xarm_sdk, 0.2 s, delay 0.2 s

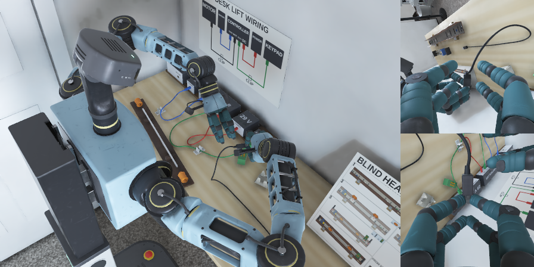R 447 -133 252, 32 68 -67, 28 60 75, 1, tips 19 -8 130, 19 10 130, -19 4 130, -19 -5 130. L 384 -70 276, -9 -68 -73, 31 67 -67, 27, tips 19 22 131, 19 -21 131, -19 -22 131, -19 22 131. Base. Camera -169 -679 1142, 42 55 -72, 80 -60 0
right.set_servo_cartesian([447.2, -132.7, 251.9, 131.8, 0.0, 154.9])
right.set_gripper_position(9)
right.move_thumb(18.6, -7.9, 129.6)
right.move_index(18.6, 9.6, 130.0)
right.move_middle(-18.6, 4.1, 129.9)
right.move_ring(-18.6, -5.5, 129.7)
left.set_servo_cartesian([383.7, -70.2, 276.4, -137.4, 8.8, 163.1])
left.set_gripper_position(207)
left.move_thumb(18.6, 21.9, 131.1)
left.move_index(18.6, -21.5, 131.4)
left.move_middle(-18.6, -21.9, 131.0)
left.move_ring(-18.6, 21.8, 131.0)
base.move(0.0, 0.0, 0.0)

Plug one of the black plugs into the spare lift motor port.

right.set_servo_cartesian([446.6, -131.0, 251.3, 131.8, -0.1, 154.9])
right.set_gripper_position(0)
right.move_thumb(18.6, 13.7, 116.5)
right.move_index(18.6, -23.7, 107.5)
right.move_middle(-18.6, -27.8, 105.6)
right.move_ring(-18.6, 25.5, 106.5)
left.set_servo_cartesian([383.6, -70.1, 276.5, -137.4, 8.8, 163.1])
left.set_gripper_position(205)
left.move_thumb(18.6, 22.0, 131.1)
left.move_index(18.6, -21.7, 131.5)
left.move_middle(-18.6, -21.9, 131.5)
left.move_ring(-18.6, 21.8, 131.5)
base.move(0.2, 0.0, 0.0)
